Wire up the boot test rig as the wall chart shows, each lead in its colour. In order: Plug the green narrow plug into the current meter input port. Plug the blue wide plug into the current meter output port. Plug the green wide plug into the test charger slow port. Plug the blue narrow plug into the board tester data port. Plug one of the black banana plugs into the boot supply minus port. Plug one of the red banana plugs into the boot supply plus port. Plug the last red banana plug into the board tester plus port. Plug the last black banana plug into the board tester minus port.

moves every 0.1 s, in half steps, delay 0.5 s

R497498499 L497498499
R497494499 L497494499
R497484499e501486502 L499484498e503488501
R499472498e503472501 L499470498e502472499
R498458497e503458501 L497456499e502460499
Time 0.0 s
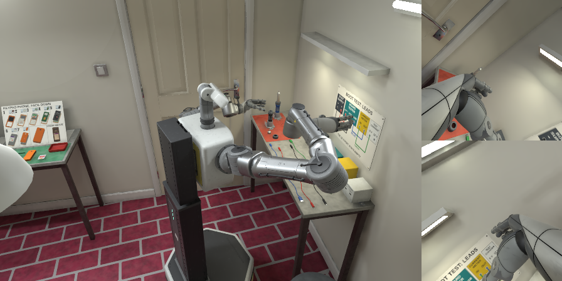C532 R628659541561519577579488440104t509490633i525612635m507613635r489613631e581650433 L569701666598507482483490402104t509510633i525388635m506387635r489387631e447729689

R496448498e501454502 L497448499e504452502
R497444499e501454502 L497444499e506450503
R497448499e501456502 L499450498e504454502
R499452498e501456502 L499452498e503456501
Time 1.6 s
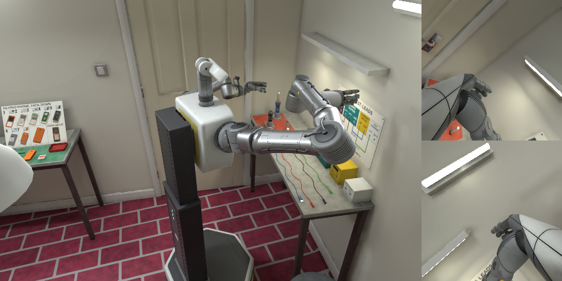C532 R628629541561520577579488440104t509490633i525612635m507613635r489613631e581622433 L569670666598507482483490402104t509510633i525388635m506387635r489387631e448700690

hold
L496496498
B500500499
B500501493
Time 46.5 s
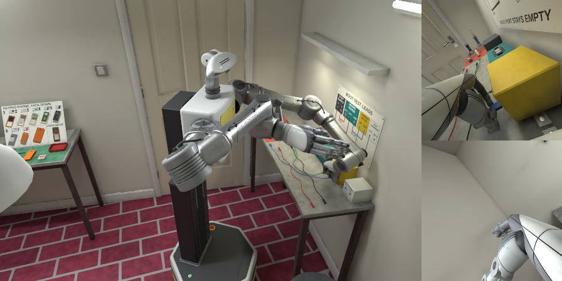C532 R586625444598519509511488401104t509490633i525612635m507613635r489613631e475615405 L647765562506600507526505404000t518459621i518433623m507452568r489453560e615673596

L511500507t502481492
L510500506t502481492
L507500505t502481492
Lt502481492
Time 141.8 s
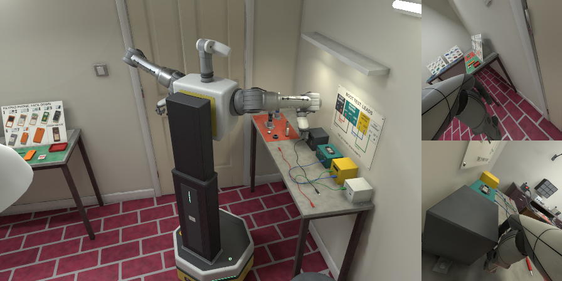C532 R637765660500600495492495400000t518543622i521561623m507548568r489546561e623676617 L405729702495600508600505501015t516471622i518427624m507453580r489457571e370627699

Rt500499500i502501500
hold
Rt500499500i500501500
Rt499495500i500504500
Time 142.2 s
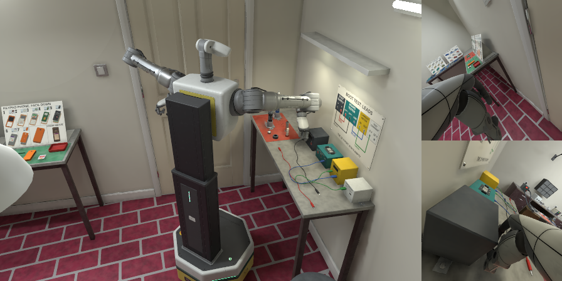C532 R637764660500600495492495401000t518542622i520562623m507548568r489546561e622676617 L405729702495600508600505501015t516471622i518427624m507453580r489457571e370627699

Rt498489500i498509500m500499505r500498505
Rt498488500i496510500m500498508r500497507
Rt498489501i496504501m500499509r500497507
R498492497i498499501m500500507r500499506
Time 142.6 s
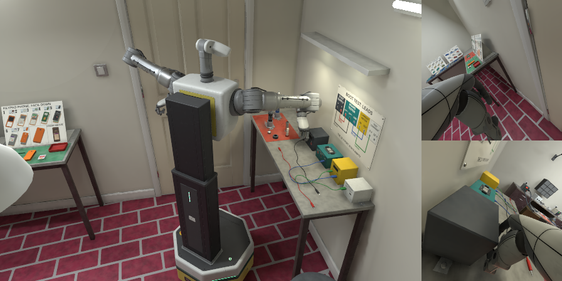C532 R637765660500600495492495400000t518541621i523563623m507548568r489546561e622676617 L405729702495600508600505501015t516471622i518427624m507453580r489457571e370627699

R492476498
R481464495501492502500t500502500i499498500m500500503r500500503
R465460487501474502500i499498499r500500501
R456466479500458500500t501508498i501493497m500500499r500500499
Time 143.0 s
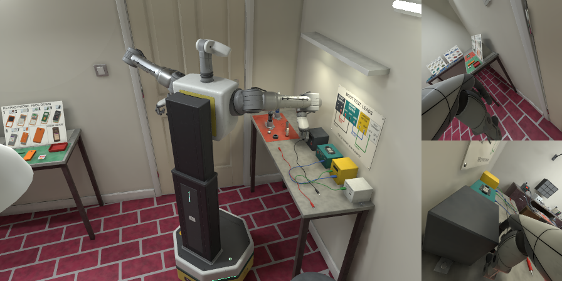C532 R637765660500600495492495400011t517532621i521571623m507547572r489544565e622676617 L405729702495600508600505501015t516471622i518427624m507453580r489457571e370627699

R453478474500448500500t500502500i500499500m499500500r500501500
R452488472500444500500t500501500i500499500
R450494473499442503500t500500501i499503501m500500501r500500501
R452498472498442501500
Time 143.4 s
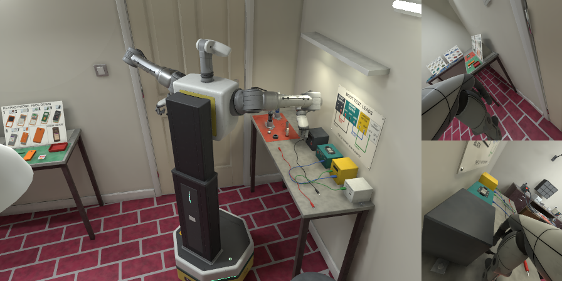C532 R635761660500600495494495400016t516527622i518570624m507547579r489543571e624674615 L405729702495600508600505501015t516471622i518427624m507453580r489457571e370627699

R453502474500442500500
R455506473501442502500
R455510473501442502500
R456514475500442500500
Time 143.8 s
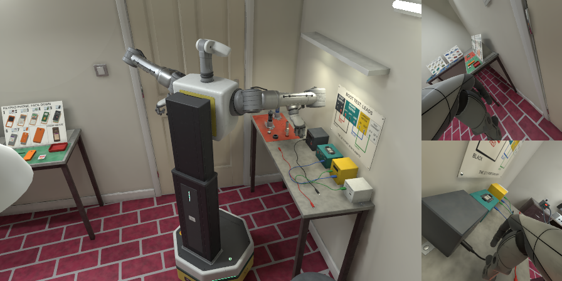C532 R626756656502600496529496404010t517531622i518568623m506547580r489544571e628667610 L405729702495600508600505501015t516471622i518427624m507453580r489457571e370627699

R458518475500442500500
R458522475500442500500
R458524475500442500500
R458524475501442502500
